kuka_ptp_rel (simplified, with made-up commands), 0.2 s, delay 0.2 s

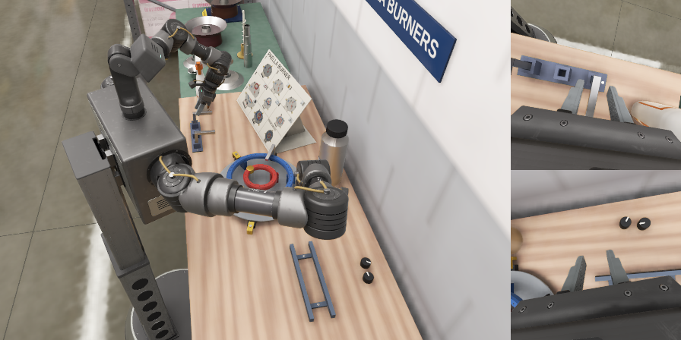R joints 107 54 -125 123 -62 -32 -10, 521 -389 1068, 48 -14 -87, -28 -96 0, 36. L joints 99 42 -137 83 -78 20 103, 427 497 998, -44 18 -88, 37 93 0, 40. Torso joints 879. Base. Camera -119 -965 2138, 36 61 -71, 86 -52 -1

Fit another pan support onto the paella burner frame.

L: PTP_REL {A1 -0.31, A2 0.12, A3 0.01, A4 -0.01, A5 0.24, A6 -0.23, A7 0.02}
L: GRIP(40.7)
